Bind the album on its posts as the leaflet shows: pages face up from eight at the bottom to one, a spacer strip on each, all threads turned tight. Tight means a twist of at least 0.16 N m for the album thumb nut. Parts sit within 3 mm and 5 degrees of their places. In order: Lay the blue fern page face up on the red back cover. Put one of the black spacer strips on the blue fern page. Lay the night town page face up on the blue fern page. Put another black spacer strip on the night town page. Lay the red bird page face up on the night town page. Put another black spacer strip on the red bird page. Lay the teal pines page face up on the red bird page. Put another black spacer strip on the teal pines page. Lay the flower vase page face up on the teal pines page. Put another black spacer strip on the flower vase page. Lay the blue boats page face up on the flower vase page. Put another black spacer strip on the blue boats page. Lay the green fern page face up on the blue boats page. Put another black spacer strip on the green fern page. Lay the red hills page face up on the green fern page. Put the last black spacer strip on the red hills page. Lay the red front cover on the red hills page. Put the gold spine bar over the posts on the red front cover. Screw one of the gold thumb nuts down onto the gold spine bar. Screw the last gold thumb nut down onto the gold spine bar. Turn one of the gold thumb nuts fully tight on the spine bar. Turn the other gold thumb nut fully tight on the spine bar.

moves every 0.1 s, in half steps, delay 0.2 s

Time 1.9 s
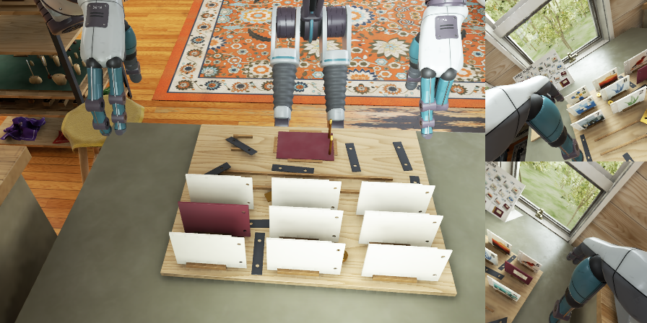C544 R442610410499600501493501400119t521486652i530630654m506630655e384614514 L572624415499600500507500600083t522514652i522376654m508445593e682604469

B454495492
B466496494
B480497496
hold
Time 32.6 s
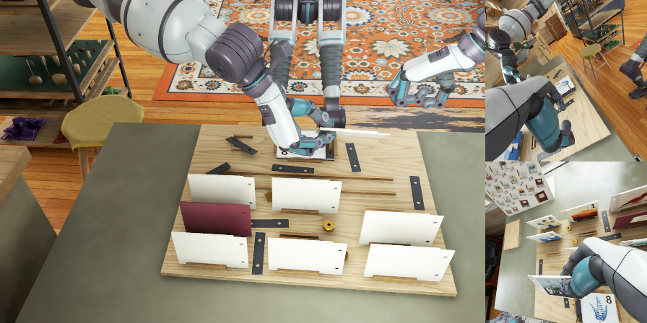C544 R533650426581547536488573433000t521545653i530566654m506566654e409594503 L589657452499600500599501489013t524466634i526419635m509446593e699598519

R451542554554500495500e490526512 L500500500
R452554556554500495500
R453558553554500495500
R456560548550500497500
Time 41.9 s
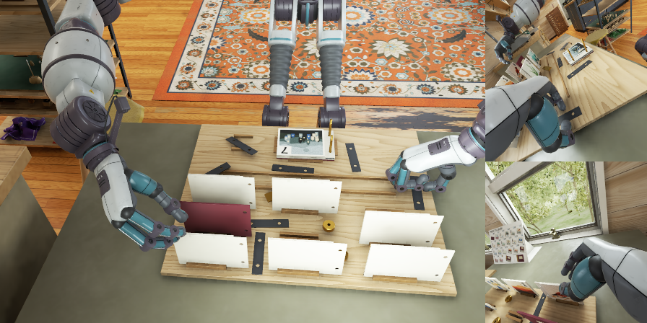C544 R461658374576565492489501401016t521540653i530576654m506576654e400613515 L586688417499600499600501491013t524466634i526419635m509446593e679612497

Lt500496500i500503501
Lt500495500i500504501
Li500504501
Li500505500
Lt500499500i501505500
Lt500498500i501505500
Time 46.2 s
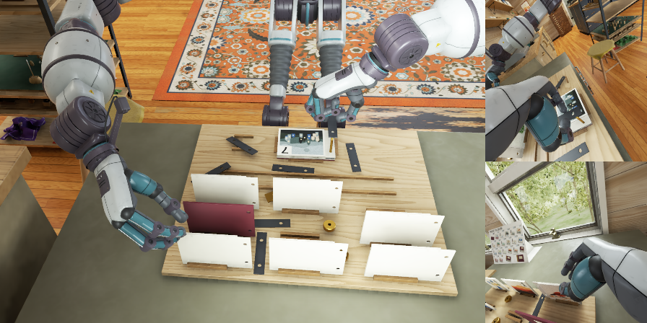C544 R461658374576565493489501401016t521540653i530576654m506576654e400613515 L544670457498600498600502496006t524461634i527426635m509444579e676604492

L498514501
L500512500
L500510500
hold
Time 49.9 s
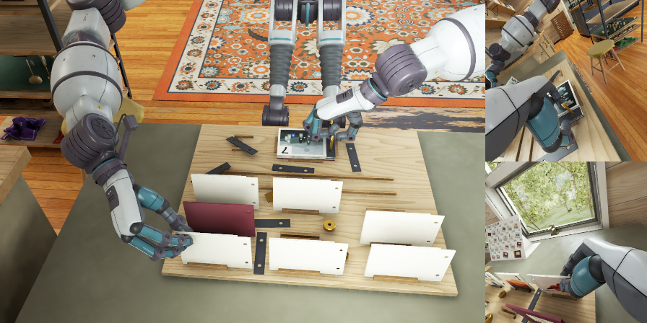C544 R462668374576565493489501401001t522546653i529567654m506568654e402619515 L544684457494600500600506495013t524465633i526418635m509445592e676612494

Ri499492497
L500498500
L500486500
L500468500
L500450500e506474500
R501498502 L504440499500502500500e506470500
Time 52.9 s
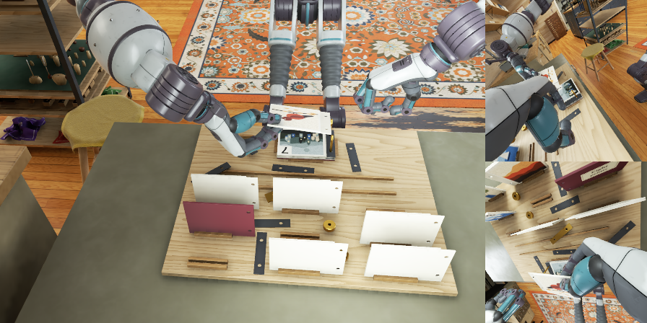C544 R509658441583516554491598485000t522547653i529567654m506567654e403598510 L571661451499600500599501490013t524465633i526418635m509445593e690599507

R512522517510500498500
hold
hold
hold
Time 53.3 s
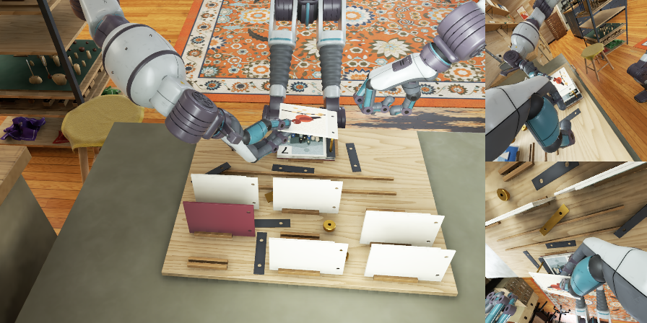C544 R514668449583506555492600501000t522547653i529567654m506567654e405605508 L571661451499600500599501490013t524465633i526418635m509445593e690599507

hold
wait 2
R498504501497500492500
R498508501497500486500
R496512501498500490500 L500500500
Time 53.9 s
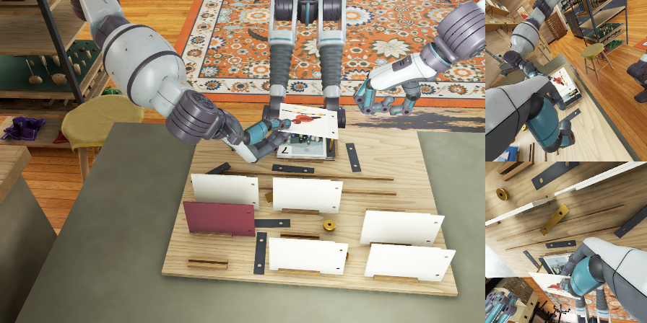C544 R514667448583506555492600501000t522547653i529567654m506567654e405604508 L571661451499600500599501490013t524465633i526418635m509445593e690599507

R498510501e502504499
R500512500e503500497
R502512499
R501514502
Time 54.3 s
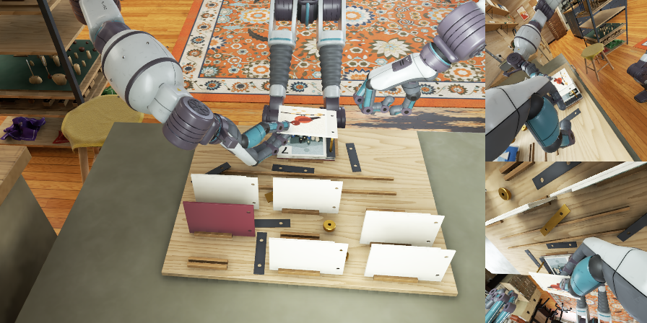C544 R513669449583501556499600499000t522547653i529567654m506567654e405608509 L571661451499600500599501490013t524465633i526418635m509445593e690599507

R500510500
R498512501t500512496
R500512500
R500508500
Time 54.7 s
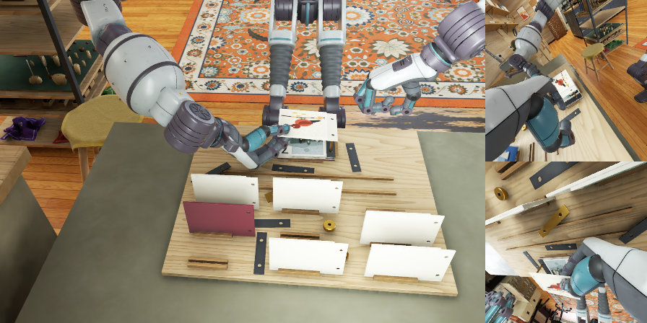C544 R513672449583501556499600500000t522547653i529567654m506567654e405608509 L571661451499600500599501490013t524465633i526418635m509445593e690599507

hold
hold
hold
hold
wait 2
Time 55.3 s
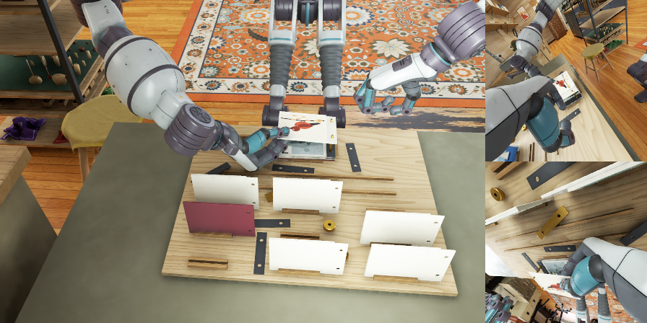C544 R513674449583502556499600499000t522547653i529567654m506567654e405609509 L571661451499600500599501490013t524465633i526418635m509445593e690599507

R502502499502500506500
R502502499502500512500
R504502499501500515500
R504504499502500516500
R504504501502500516500
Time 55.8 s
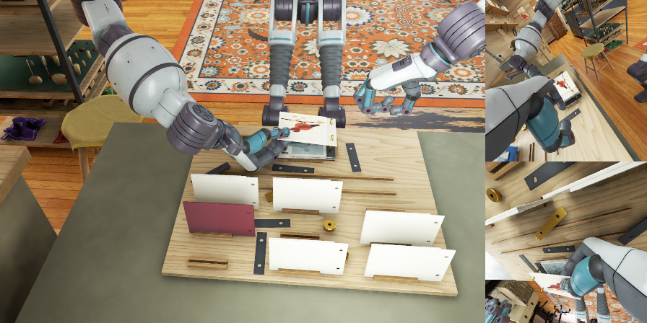C544 R513674448583506555493600500000t522547653i529567654m506567654e406608508 L571661451499600500599501490013t524465633i526418635m509445593e690599507

R504504501502498516500
R504504501502498516500
R504502499501500515500e512476485
R502500499502500510500
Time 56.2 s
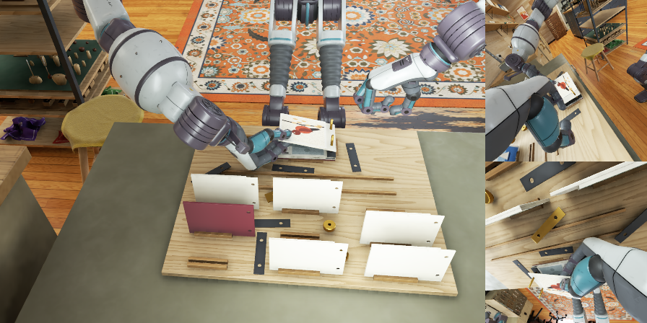C544 R514675448582515556481598502000t521547653i529567654m506567654e408604505 L571661452499600500599501490013t524465633i526418635m509445593e690599507

hold
hold
hold
R501500502494498502500t500506498i500496499m500497499
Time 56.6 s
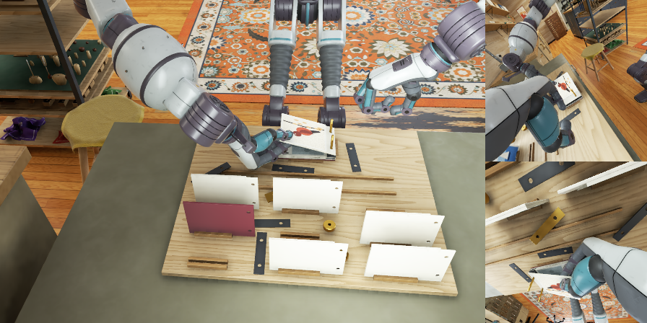C544 R514676448580519556475597502000t522547653i529567654m506567654e410601503 L571661452499600500599501490013t524465633i526418635m509445593e690599507

R503500501487498505500t499500500i500499500m500499500
R503498501484498508500t500499500i500501500m500501500
R501498504484498508500
R501498504484498508500t500500499i500501500m500501500
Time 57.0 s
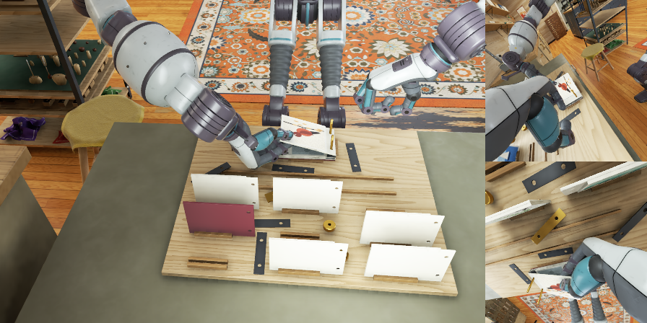C544 R515676448579525556473596496002t521545653i529568655m506567655e409600504 L571661451499600500599501490013t524465633i526418635m509445593e690599507

R501498504484496508500t500499500i500501500m500502500
R503498503484496508500t500495500i500505500m500505500
R503498503483498511500t500494500i500508499m500507499
R501500502481498513500t500496500m500506500
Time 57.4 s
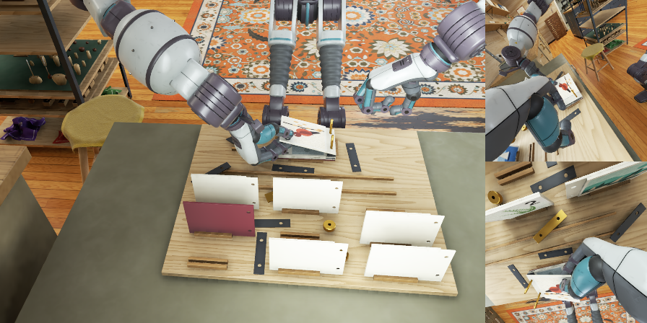C544 R515676449576536554467593484005t521544653i530570655m506569655e407596505 L571661451499600500599501490013t524465633i526418635m509445593e690599507

R501502502481498518500t500499500i500503500e503464497 L497498497
R500504500482500521500 L480492480
R499504498482500526500 L457486458
R494508496484500525500i500499500 L435482438500498500500
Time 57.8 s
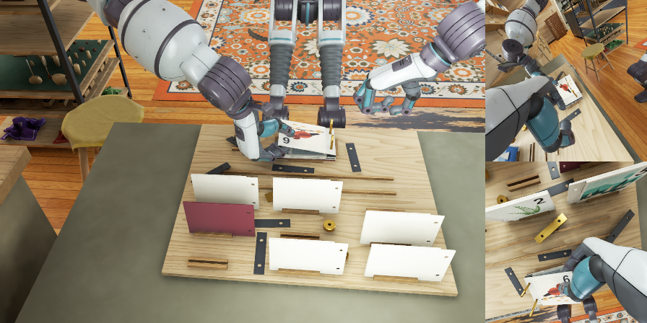C544 R515677449571551549458586471017t521539653i530577654m506576654e407591505 L570661451499600500599501490013t524465633i526418635m509445593e690599507

R491508493485500523500 L422478426
R480504486489500517500 L418476421499498498500e419492423
R470492481493500511500 L418480421497498499500e417490428
R470468481496500506500 L416482420e412492432
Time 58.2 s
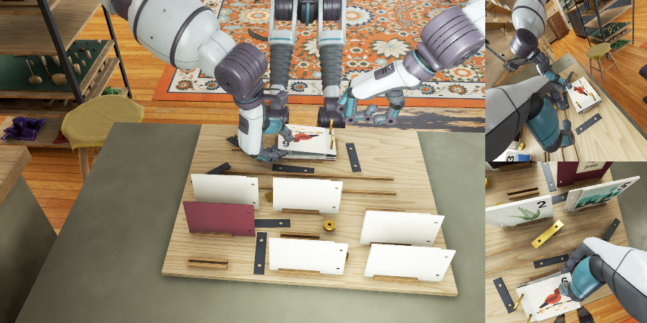C544 R513679448560568542444574462016t521540653i529576654m506576654e409584503 L556656437499600501600501491013t524465633i526418635m509445593e679600494

R474442482496498501500 L414488421498498501500e409496437
R472432480486494497500e473468531 L415492418498496501500e404498441
R463438475471488491500e456476550 L417496417e399498445
R452450468461484486500 L415496418e395500451
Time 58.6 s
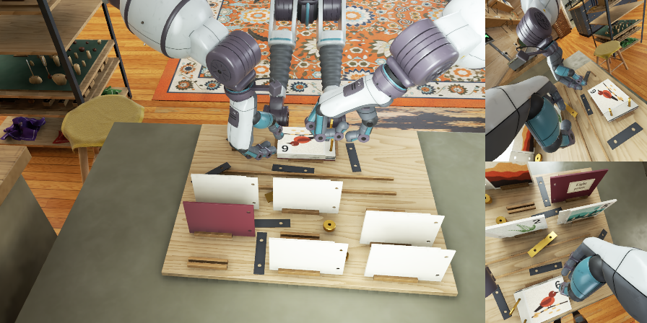C544 R507671443558571539442570458016t521540653i529576654m506576655e408579505 L538653420499600501600501492013t524465633i526418635m509445593e659598479

R444462463454482485500 L413500419497498499500e391502457
R435472455451482484500 L413502419e383500459
R431476451451482482500 L415504418e382498468
R427476446449482482500 L417512417496496501500
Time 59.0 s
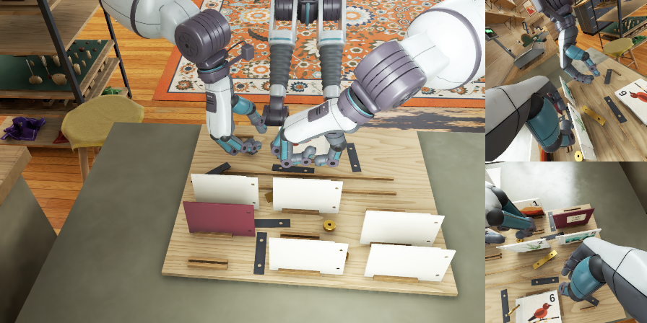C544 R496661435561576525455558432016t521540653i529576654m506576655e397576517 L520653402499600501600501493013t524465633i526418635m509445593e636598468

R425476446449482482500 L421526422
R426480448449480482500 L434558435497498499500
R428480447451480482500 L450582450497498499500
R435486451456484484500 L473594472e438540505
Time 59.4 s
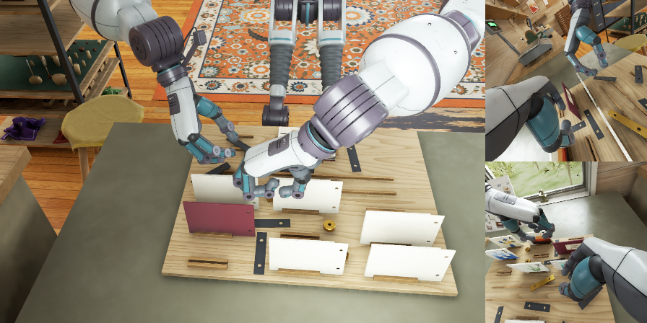C544 R481655423567574507473533410016t521540653i530576654m506576655e386584533 L503657386498600502600502495013t524465633i526418635m509445593e609600462

R442492457460488485500 L491592486496498499500e472538506
R459510468471492489500 L502580495e488538507
R474536482483496493500 L502564499498498501500e494534506
R488536491490498495500 L501538497
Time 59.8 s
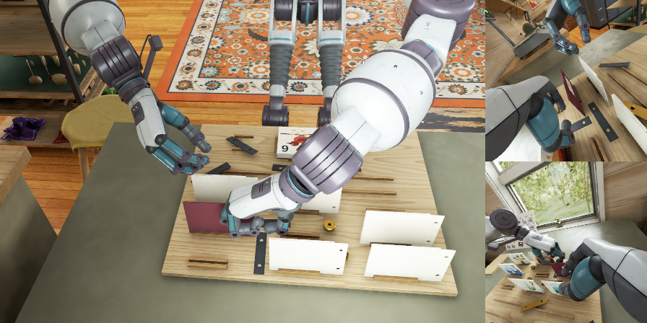C544 R468652413574567494487506401016t521540653i530576654m506576655e381593542 L497676380499600501600501496013t524465633i526418635m509445593e592609462

R495522498
L500502500
hold
hold
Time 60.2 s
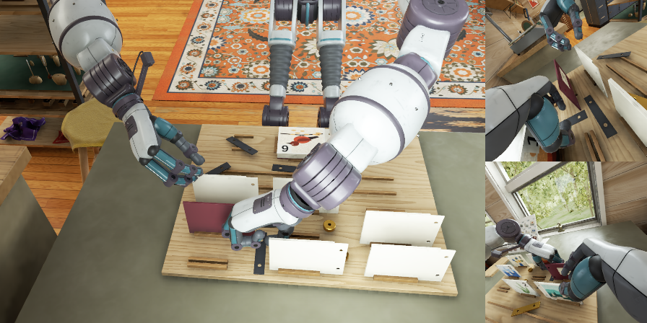C544 R466658411576564492489500401016t521540653i530576654m506576655e381600543 L497683380499600501600501497013t524465633i526418635m509445593e591614463

hold
L500504500
L502514499
L504526499
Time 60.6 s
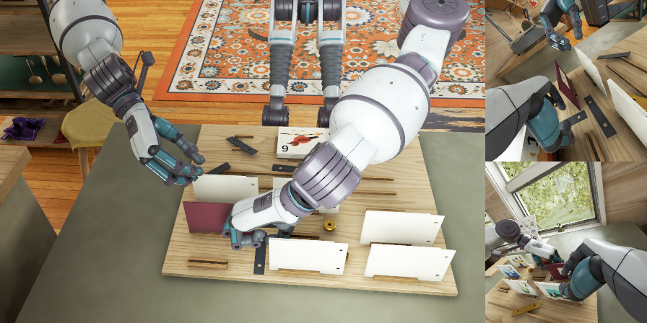C544 R466658411576564492489500401016t521540653i530576654m506576655e381600543 L498683380499600500600501497013t524465633i526418635m509445593e591614463

L502530499
L500524500
L500512500
L500504500
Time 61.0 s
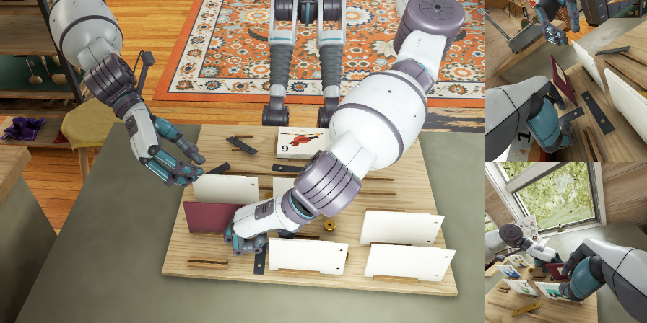C544 R466658411576564492489500401016t521540653i530576654m506576655e381600543 L498688380499600500600501497013t524465633i526418635m509445593e590616463

hold
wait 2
Li500500501
hold
hold
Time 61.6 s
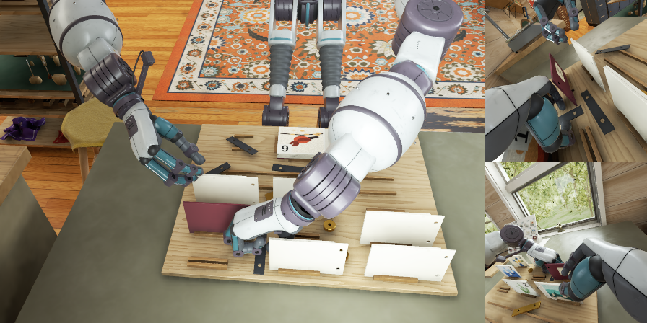C544 R466658411576564492489500401016t521540653i530576654m506576655e381600543 L498689380499600500600501497013t524465633i526418635m509445593e589617464

Lt500496500i500503500
Li500505500
Lt500496500
Li501505500
Li501505501
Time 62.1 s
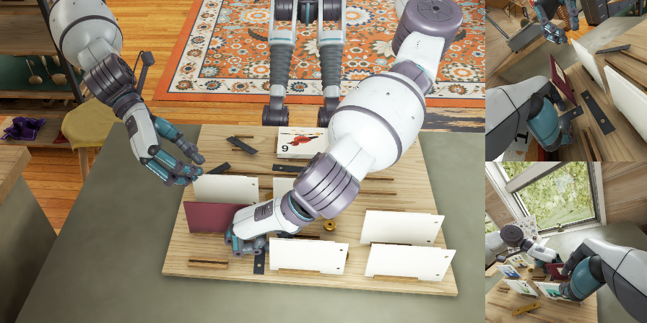C544 R466658411576564492489500401016t521540653i530576654m506576655e381600543 L498689380499600500600501497008t525462633i526422635m509445593e589617464

Lt500498500
Lt500501500i499500500
L502502499t500498498i500502498m500500499
Lt500494497i501505497m500501496
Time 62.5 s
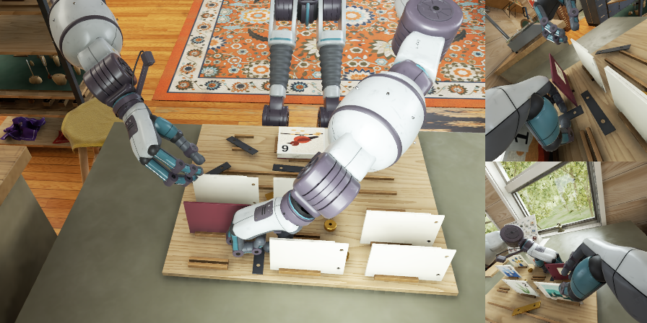C544 R466658411576564492489500401016t521540653i530576654m506576655e381600543 L498689380499600500600501497005t525461634i527425636m509445593e589617464

Lt500493497i501507497
Lm500500496
Lt501491497i501508497m500500496
Lm500500496
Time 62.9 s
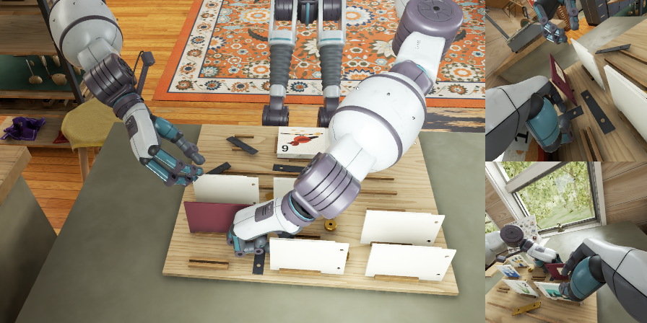C544 R466658411576564492489500401016t521540653i530576654m506576655e381600543 L498689380499600500600501497005t524461633i527426635m509446589e589617464

Lt501491496m500500496
Lm500500496
hold
L500490500m500500497
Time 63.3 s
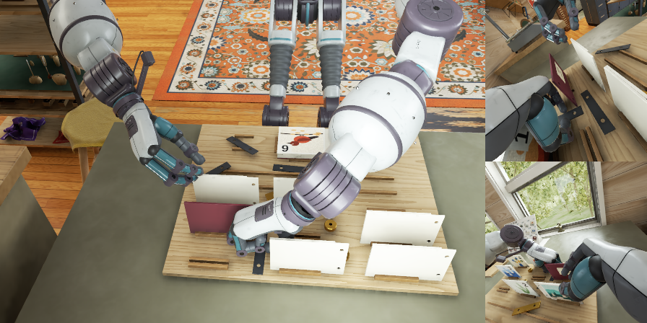C544 R466658411576564492489500401016t521540653i530576654m506576655e381600543 L498689380499600500600501497005t524461634i527426635m509446584e589617464

L500470500
L500448500i502509496m500499498
L498434501e514460491
L498428501
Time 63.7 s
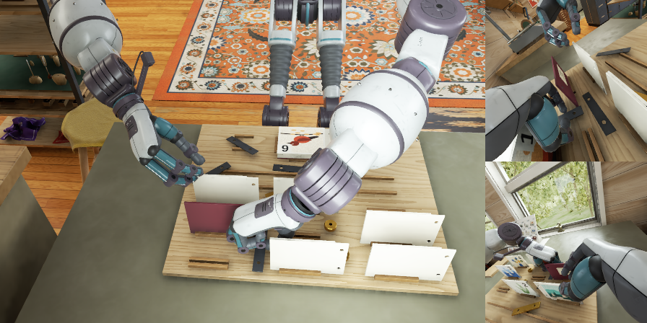C544 R466658411576564492489500401016t521540653i530576654m506576655e381600543 L498685380499600500600501497005t524461634i527426635m509446580e590616463

L499426498
L500428500
L501428502
L511438519e538464495
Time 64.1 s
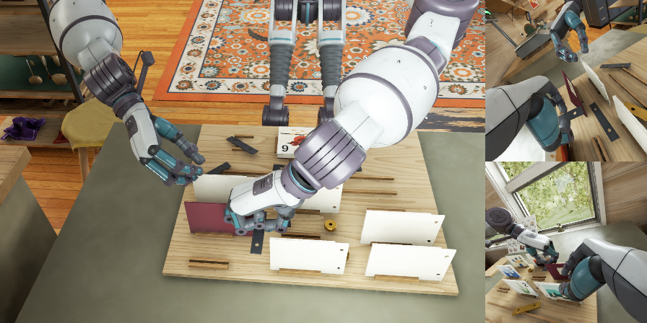C544 R466658411576564492489500401016t521540653i530576654m506576655e381600543 L498669380499600500600501497005t524461634i527426636m509445579e593608462

L526454544
L545474571
L556492590e626494514
R502500499 L562500601e630494523
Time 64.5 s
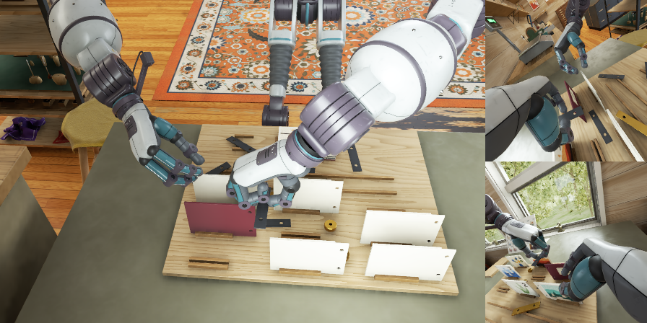C544 R466658411576564492489500401016t521540653i530576654m506576655e381600543 L501657386499600500600501497005t524461634i527426636m509445579e603601461

L563504605502502499500e618496527
L562504605e612498534
L562506605e605498537
L563510605e600502542
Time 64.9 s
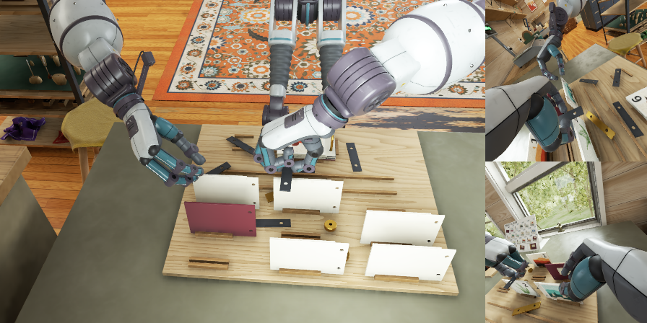C544 R466658411576564492489500401016t521540653i530576654m506576655e381600543 L514657407500600499600500496005t524461634i527426636m509445579e630599466

L563516605504502501500e595500544
L563520603e590506548
L563528603e584508550
L559532598e578506551
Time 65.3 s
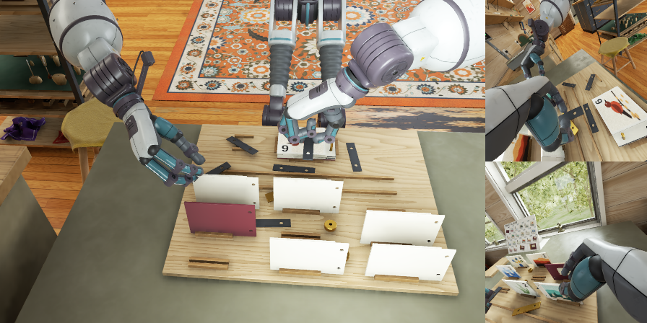C544 R466658411576564492489500401016t521540653i530576654m506576655e381600543 L528659430500600499600500496005t524461634i527426636m509445579e652598475

L555538593e572510551
L545534577503502501500t502491496i501508496m500499499e556510543
L536526557e540510534
L521516535
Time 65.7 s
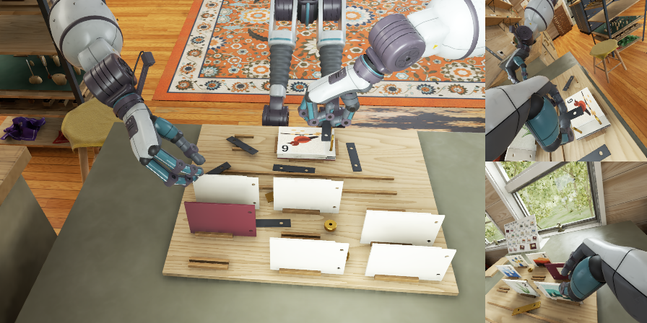C544 R466658411576564492489500401016t521540653i530576654m506576655e381600543 L540666450500600499600500495005t524461634i527426636m509445579e669600486

L507508514
hold
hold
hold
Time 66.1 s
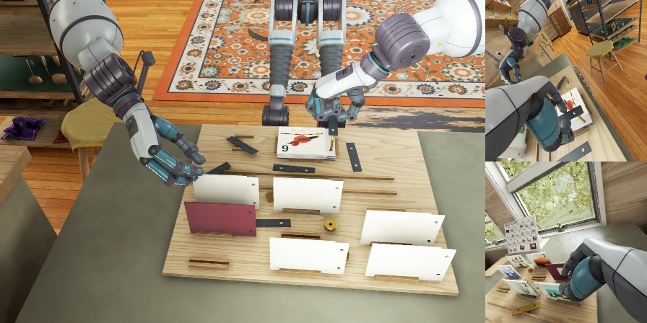C544 R466658411576564492489500401016t521540653i530576654m506576655e381600543 L543669457499600500600501495006t525461634i527426635m509444579e675601491

hold
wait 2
L502504499499498503500
L504510501498498507500
L504512501498498505500
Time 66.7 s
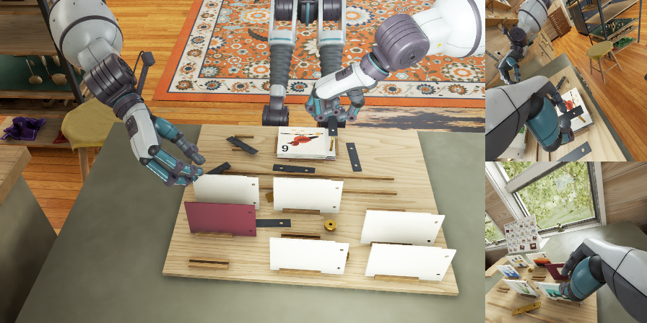C544 R466658411576564492489500401016t521540653i530576654m506576655e381600543 L543669456499600500600501495006t525461634i527426635m509444579e675601491

L502512499
L500512500
L500512500
L500512500
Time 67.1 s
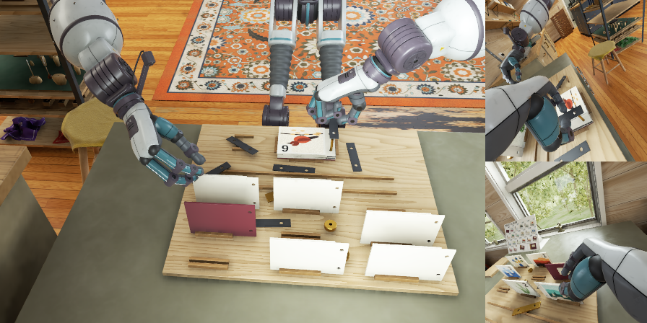C544 R466658411576564492489500401016t521540653i530576654m506576655e381600543 L544671456496600499600504496006t525461634i527426635m509444579e676603492

L500510500
L500508500
hold
hold
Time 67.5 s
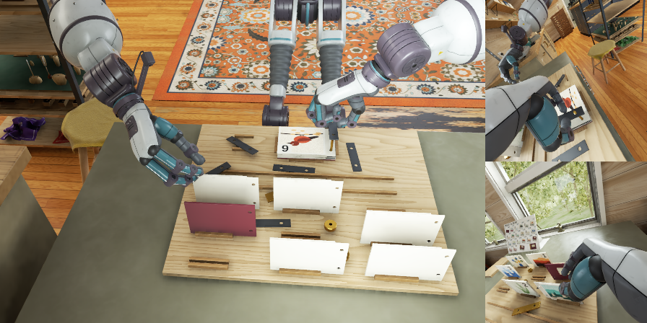C544 R466658411576564492489500401016t521540653i530576654m506576655e381600543 L544674456496600499600503496006t525461634i527426635m509444579e676604492

hold
L500500500
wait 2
L500494500
L499486498501500502500
L499484498
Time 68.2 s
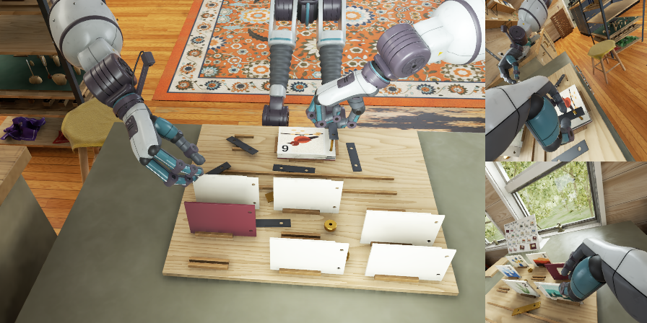C544 R466658411576564492489500401016t521540653i530576654m506576655e381600543 L544674456497600499600503496006t525461634i527426635m509444579e676604492

L500486500
hold
L500496500
hold
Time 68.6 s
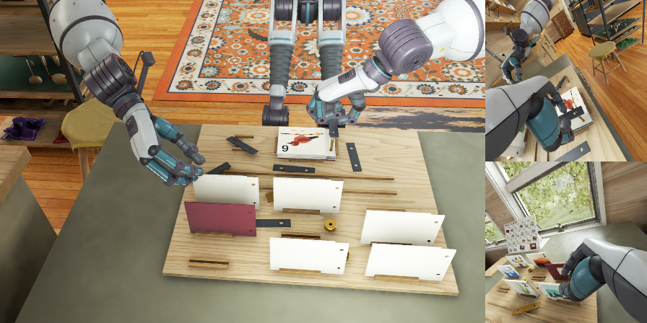C544 R466658411576564492489500401016t521540653i530576654m506576655e381600543 L544671456496600499600504496006t525461634i527426635m509444579e676604493

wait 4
L499498498504502501500
L497494499508502499500
L497492499510502498500
L499494498510502498500
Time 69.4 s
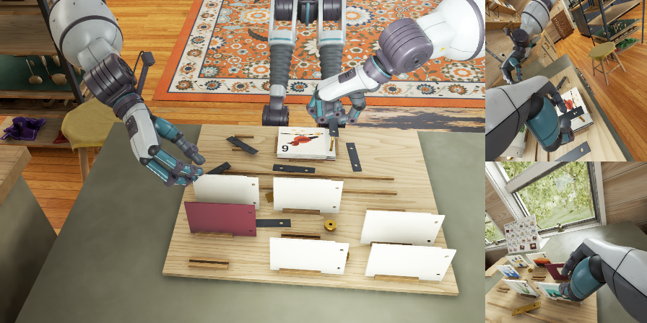C544 R466658411576564492489500401016t521540653i530576654m506576655e381600543 L544670456496600500600504496006t525461634i527426635m509444579e676604493

L500506500e494498494
L500518500e497500497
L499518498502500499500
L499512498
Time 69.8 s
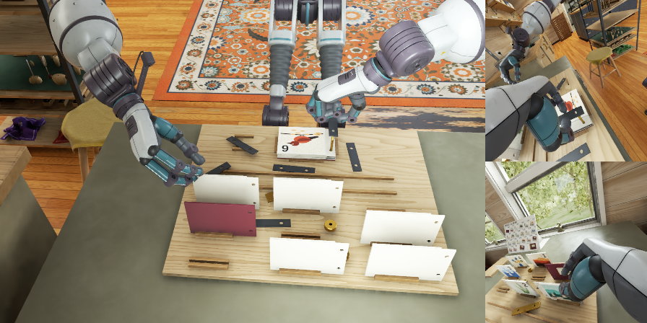C544 R466658411576564492489500401016t521540653i530576654m506576655e381600543 L543670456496600506600504494006t525461634i527426635m509444579e675604491

L499506498500500500500
L502502499
L503502501
hold
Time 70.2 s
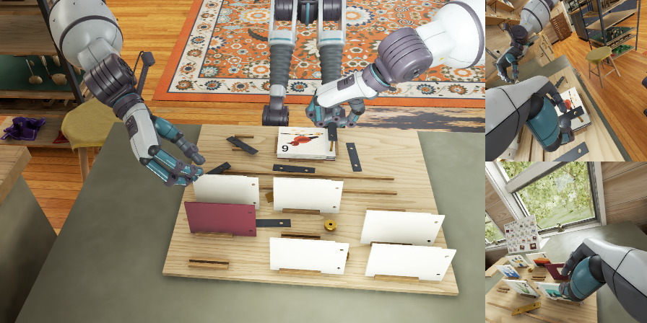C544 R466658411576564492489500401016t521540653i530576654m506576655e381600543 L543672456497600507600504494006t525461634i527426635m509444579e674604491

L501500502
L499500503
hold
L497500499
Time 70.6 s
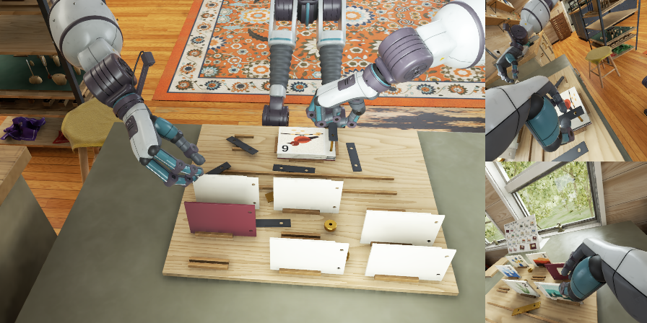C544 R466658411576564492489500401016t521540653i530576654m506576655e381600543 L544673456497600507600504494006t525461634i527426635m509444579e674604491

hold
hold
L502506499
L500510500
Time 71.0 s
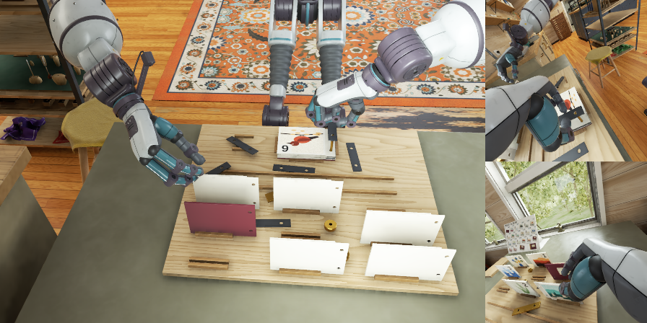C544 R466658411576564492489500401016t521540653i530576654m506576655e381600543 L543673456497600507600504494006t525461634i527426635m509444579e674605491

hold
L500502500
hold
hold
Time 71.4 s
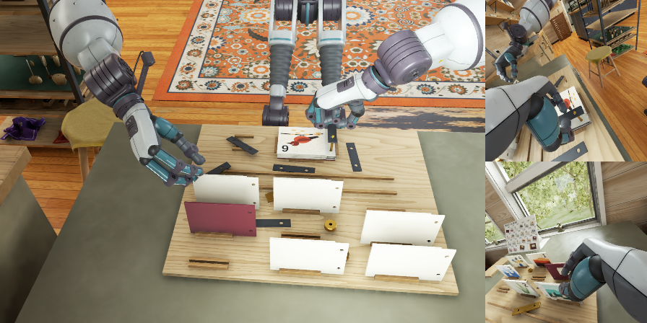C544 R466658411576564492489500401016t521540653i530576654m506576655e381600543 L543674456497600507600504494006t525461634i527426635m509444579e674605491

hold
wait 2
R503522501t500498500i500502500m500502500 L500512500
R504542501501500502500e505512492 L500524500
R504548499e507514489 L500532500503500501500
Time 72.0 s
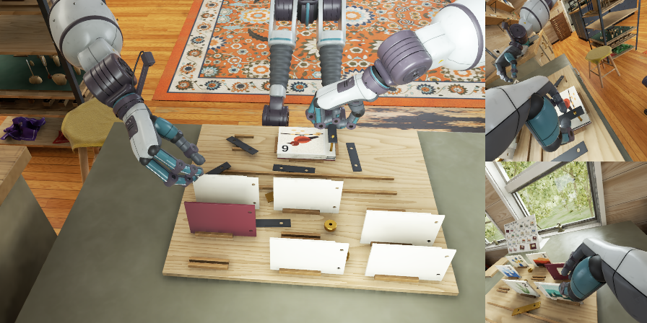C544 R466658411576564491489500401016t521540653i530576654m506576655e381600543 L544674456497600507600504494006t525461634i527426635m509444579e674605491

R502538499e505514492 L500530500
R501526502e502508495 L501532502
R500506500 L500524500
L502514499
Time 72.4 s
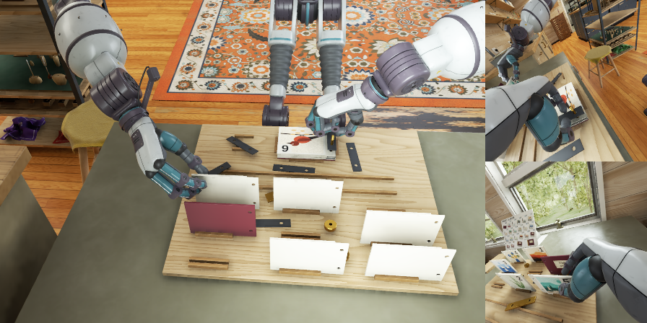C544 R467668411576565492489501401020t521538653i530578654m506578655e382603542 L544681456496600508600504494006t525461634i527426635m509444579e673608491

L502504499
hold
hold
Rt500502500i500499500m500498500 L498500501502502499500t501493497i501506497
Rt500505500i500496500m500495500 Lt500498499i500502499
